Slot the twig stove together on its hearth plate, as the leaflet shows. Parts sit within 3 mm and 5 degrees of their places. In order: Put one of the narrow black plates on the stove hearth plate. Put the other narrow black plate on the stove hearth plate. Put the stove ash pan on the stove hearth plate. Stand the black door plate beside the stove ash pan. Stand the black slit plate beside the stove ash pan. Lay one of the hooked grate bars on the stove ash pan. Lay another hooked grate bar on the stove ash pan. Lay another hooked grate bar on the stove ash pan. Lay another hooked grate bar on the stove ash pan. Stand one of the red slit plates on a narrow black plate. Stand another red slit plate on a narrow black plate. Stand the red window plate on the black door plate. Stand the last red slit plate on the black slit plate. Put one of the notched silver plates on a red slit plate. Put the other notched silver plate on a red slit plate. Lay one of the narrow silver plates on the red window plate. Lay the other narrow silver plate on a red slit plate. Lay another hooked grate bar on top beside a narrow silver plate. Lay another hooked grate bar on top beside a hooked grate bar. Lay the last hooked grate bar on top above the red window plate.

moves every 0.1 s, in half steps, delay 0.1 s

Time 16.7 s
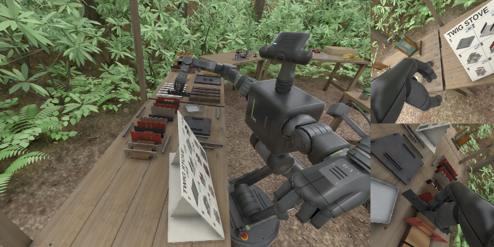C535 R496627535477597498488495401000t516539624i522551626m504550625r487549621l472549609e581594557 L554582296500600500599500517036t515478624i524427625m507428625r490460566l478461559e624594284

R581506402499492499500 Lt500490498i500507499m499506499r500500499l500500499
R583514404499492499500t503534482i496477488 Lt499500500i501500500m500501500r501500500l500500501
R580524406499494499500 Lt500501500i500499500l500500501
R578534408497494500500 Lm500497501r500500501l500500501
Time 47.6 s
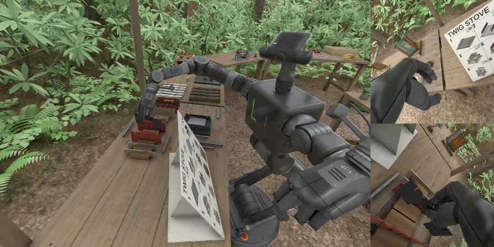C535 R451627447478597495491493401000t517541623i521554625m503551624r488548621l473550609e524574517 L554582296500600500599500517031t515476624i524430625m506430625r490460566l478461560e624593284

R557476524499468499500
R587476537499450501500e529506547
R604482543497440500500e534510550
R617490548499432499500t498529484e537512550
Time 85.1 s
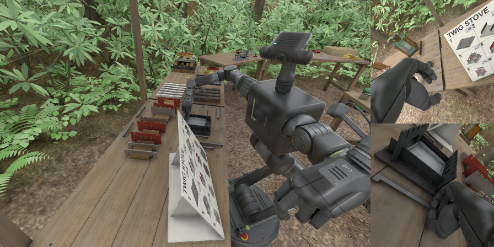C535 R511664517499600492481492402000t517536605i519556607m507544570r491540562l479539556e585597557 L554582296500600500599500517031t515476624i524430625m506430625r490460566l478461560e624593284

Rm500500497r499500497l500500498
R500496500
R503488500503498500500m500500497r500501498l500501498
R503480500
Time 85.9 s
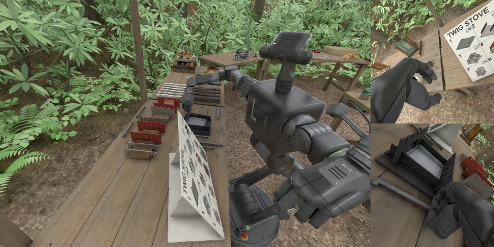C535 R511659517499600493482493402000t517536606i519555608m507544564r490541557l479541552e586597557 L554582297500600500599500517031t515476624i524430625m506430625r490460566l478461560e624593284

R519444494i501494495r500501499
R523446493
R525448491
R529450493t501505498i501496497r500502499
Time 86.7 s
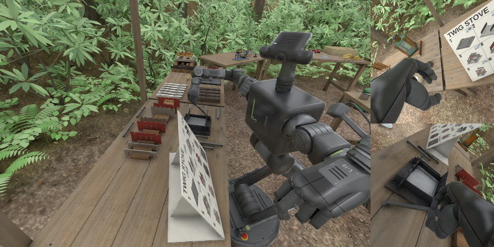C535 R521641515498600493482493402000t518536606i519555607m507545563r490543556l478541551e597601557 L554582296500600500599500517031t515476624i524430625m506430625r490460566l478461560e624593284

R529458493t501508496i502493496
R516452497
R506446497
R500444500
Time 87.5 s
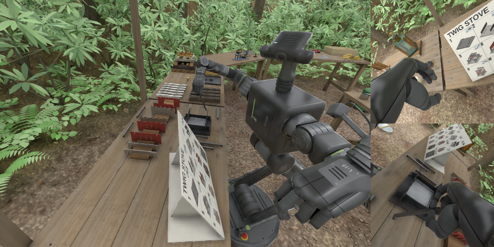C535 R527622514498600493482493402000t518536606i521555607m507545563r490543556l478541551e599601557 L554582296500600500599500517031t515476624i524430625m506430625r490460566l478461560e624593284

R497480500
hold
hold
hold
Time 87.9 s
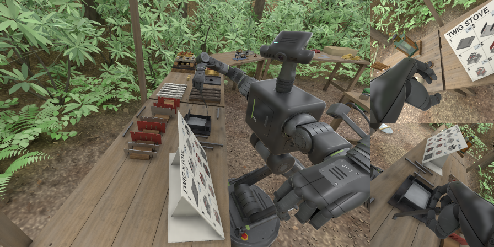C535 R527617514498600493482493402000t518536606i521555607m507545563r490543556l478541551e597600557 L554582296500600500599500517031t515476624i524430625m506430625r490460566l478461560e624593284

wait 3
L497500500
L497502503503500500500
L496502504506500500500
L494504505510500499500
L493504507511498501500
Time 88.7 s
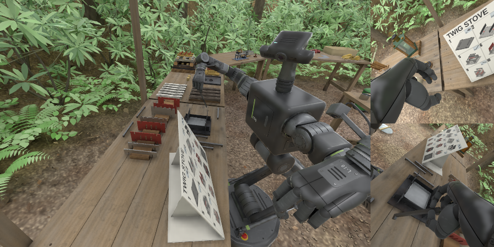C535 R527617514499600493482493402000t518536606i521555607m507545563r490543556l478541551e597600557 L554582297500600502599500517031t515476624i524430625m506430625r490460566l478461560e624594284

Re501500499 L491504511514498501500e492510500
L489504512516498499500e489512499
Re496510498 L488504514518500499500
L487502515520500501500
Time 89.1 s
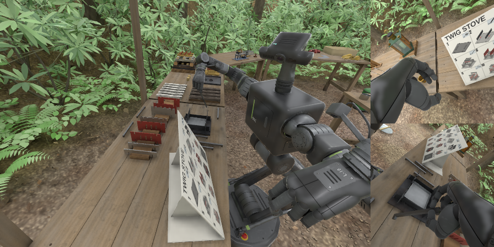C535 R527617514498600493482493402000t518536606i521555607m507545563r490543556l478541551e597600557 L552583300500599512598498518031t515476624i524430625m506430625r490460566l478461560e623595284

L485506519521498500500e492512500
L485504522523498498500e486510499
L483502523523500498500e483508499
L480502526526500498500e480510499
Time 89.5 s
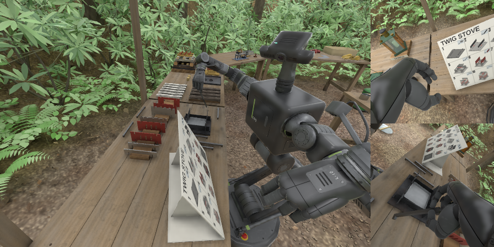C535 R527617514499600493482493402000t518536606i521555607m507545563r490543556l478541551e597601557 L550583304500597526598495518031t515476624i524430625m506430625r490460566l478461560e621596284

Rt503508497i500492496 L479500530528500499500e480510499
L477496531529500496500e477508499
L477494534529500496500e477504499
L477492537527502494500e475504499
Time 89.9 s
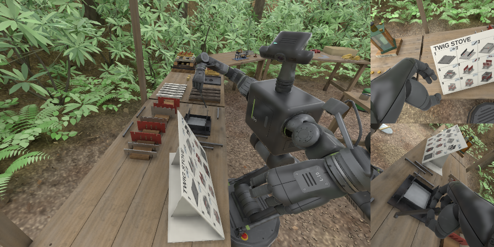C535 R527617514498600493482493402000t519536607i520555608m507545563r490543556l478541551e597601557 L546583310502590543598490517031t515476624i524430625m506430625r490460566l478461560e618598284

L477490540529502493500e475502499
L477484540529502493500e467498500
L475484544529502490500
L466484552530504492500e460500501
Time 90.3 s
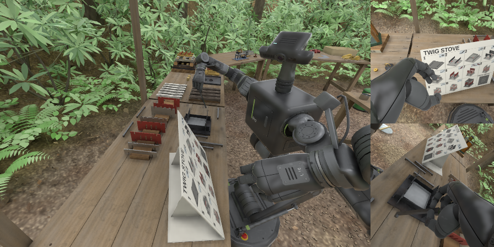C535 R527617514498600493482493402000t519536607i520555608m507545563r490543556l478541551e596601557 L542581319506581559598483513031t515476624i524430625m506430625r490460566l478461560e613598284

L451482566534506493500e453500502
L438478583537508496500e437502505
L429474600538510498500e427500509
L426470612537512496500e424494512
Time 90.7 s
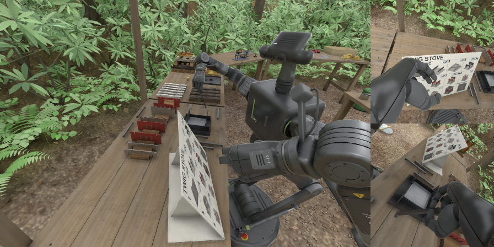C535 R527617514499600493482493402000t519536607i520555608m507545563r490543556l478541551e596601557 L533576333513565575597477504031t515476624i524430625m506430625r490460566l478461560e603598284

L433468617534512493500e423486516
L442464620530510492500e427478518
L450464621527508491500e428470522
L457468620523508490500e437462522
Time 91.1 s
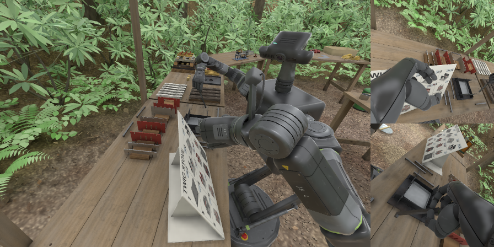C535 R527617514499600493482493402000t519536607i520555608m507545563r490543556l478541551e596601557 L521569356522547586596473491031t515476624i524430625m506430625r490460566l478461560e587596287

L463470620520508487500e439456525
Rt500508496 L468474623518508487500e436454531
R501498499 L472478630516506488500e436454536
L475486639518506490500e436456542
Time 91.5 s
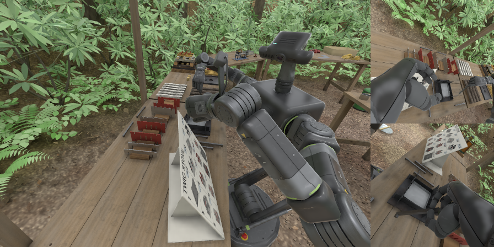C535 R527617514499600493482493402000t519536607i520555608m507545563r490543556l478541551e596602557 L513563384531532589592466480031t515476624i524430625m506430625r490460566l478461560e571585294

L481490646517506492500e435456548
Re503498500 L489498642516506491500e440462549
L498502632515506492500e445460553
L504504618513506494500e452464551
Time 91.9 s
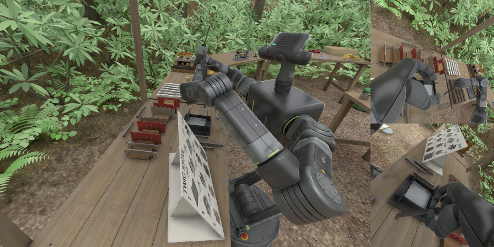C535 R527617514499600493482493402000t519536607i520555608m507545563r490543556l478541551e596602557 L510562408536522591589463473031t515476624i524430625m506430625r490460566l478461560e562579302

L508512601509504495500e461468546
L509510584507502493500e467476541
L509510567506502495500e474474537
L507510553e480482529
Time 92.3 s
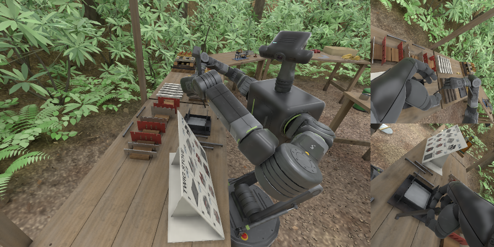C535 R527617514499600493482493402000t519536607i520555608m507545563r490543556l478541551e597601557 L512563428540515590586461468031t515476624i524430625m506430625r490460566l478461560e554572311

L507506537504500499500e488482522
L507504523
L507502510501500499500
hold
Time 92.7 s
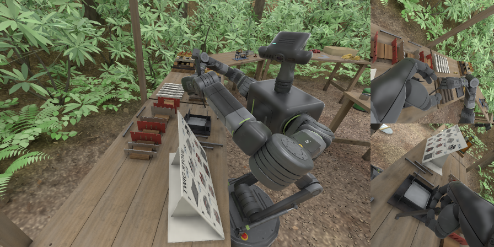C535 R527617514499600493482493402000t519536607i520555608m507545563r490543556l478541551e597601557 L513565435541513591586460467031t515476624i524430625m506430625r490460566l478461560e551569315

L500498497
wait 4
L503498497
L504496496
hold
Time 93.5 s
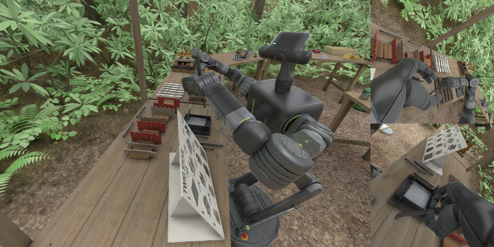C535 R527617514499600493482493402000t519536607i520555608m507545563r490543556l478541551e597601557 L513565435541513590585460467031t515476624i524430625m506430625r490460566l478461560e551569315

hold
hold
R497472476497504500500
R493446450496508501500
R487422426494512503500
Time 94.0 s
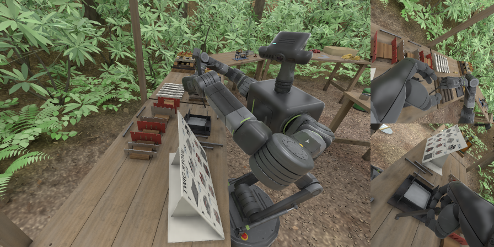C535 R527616513499600492481492402000t519536607i520555608m507545563r490543556l478541551e596601557 L513565435541513590586460467031t515476624i524430625m506430625r490460566l478461560e551569315

R487416417493512501500
R486410413491514502500
R487412414491514502500
R486412416491514502500
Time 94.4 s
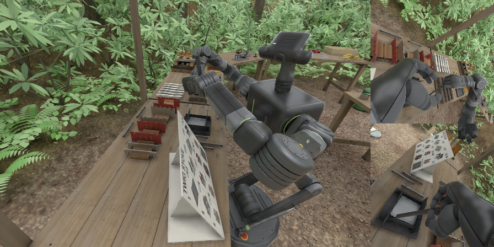C535 R524601498497599488473488404000t519536607i520555608m507545563r490543556l478541551e587596557 L513565435541513590586460467031t515476624i524430625m506430625r490460566l478461560e551569315

R487412414493512501500
R486410413493514504500
R487414414493514504500
R487414414493514504500e436440474 L503498497
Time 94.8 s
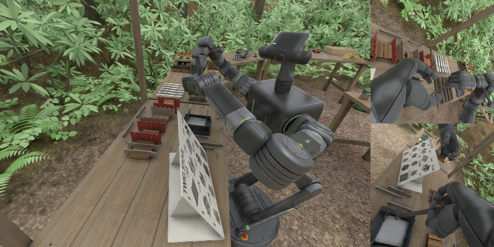C535 R521584482494599484465483408000t519536607i520555608m507545563r490543556l478541551e573587555 L513565435541513590585460467031t515476624i524430625m506430625r490460566l478461560e551569315

R487412412491514502500
R487414414493514504500
R489418416493514504500
R491430427493512504500
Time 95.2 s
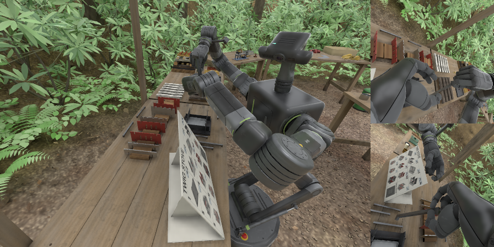C535 R518568465490598480457478412000t518536607i520555608m507545563r490543556l478541551e560575549 L513565435541513590586460467031t515476624i524430625m506430625r490460566l478461560e551569315

R493446442494510503500
R498470464
R501488486499502501500
hold
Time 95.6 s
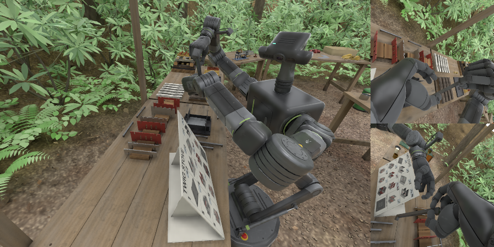C535 R516557453488597478452475416000t518536607i520555608m507545563r490543556l478541551e553565542 L513565435541512590585460467031t515476624i524430625m506430625r490460566l478461560e551569315

hold
hold
hold
hold
R506496495
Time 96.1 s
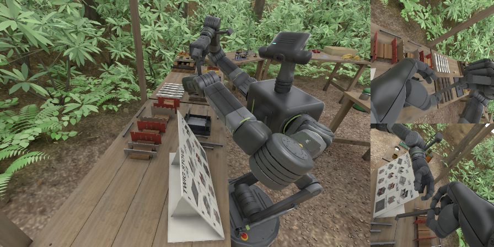C535 R515557453487597477452474416000t518536607i520555608m507545563r490543556l478541551e553565542 L513565435541513590585460467031t515476624i524430625m506430625r490460566l478461560e551569315

hold
hold
hold
L511500512501498504500
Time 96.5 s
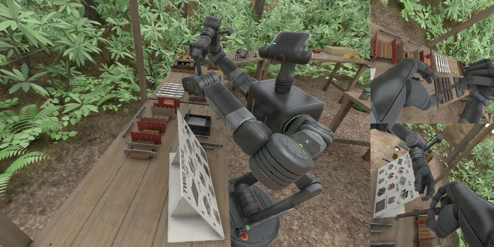C535 R516557453487597477452474416000t518536607i520555608m507545563r490543556l478541551e553565542 L513565435541513590585460467031t515476624i524430625m506430625r490460566l478461560e551569315

L519502526500498508500
L525504537498498510500
L522504536500498508500
R504498499 L519504536500498506500
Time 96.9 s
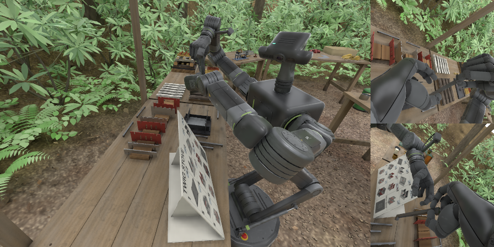C535 R516557453487597477452474416000t518536607i520555608m507545563r490543556l478541551e553565542 L516565440539515591588464468031t515476624i524430625m506430625r490460566l478461560e551566317

L519504536
L518504535
L517504531
L512500519
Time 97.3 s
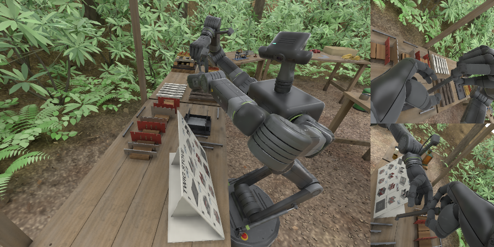C535 R516557453487597477452474416000t518536607i520555608m507545563r490543556l478541551e553565542 L519567448538515591588465469031t515476624i524430625m506430625r490460566l478461560e550559323

hold
hold
hold
Lt500496500i500504500m500505500
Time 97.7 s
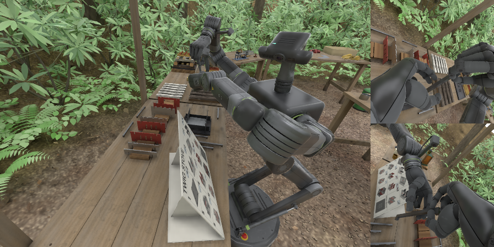C535 R516557453487597477452474416000t518536607i520555608m507545563r490543556l478541551e553565542 L520567449538515591589465469031t515476624i524430625m506430625r490460566l478461560e550558324

hold
Lt500496500i500505500m500505500
Lt500497500i500505500m500505500
Lt500497500i500505500m500505500
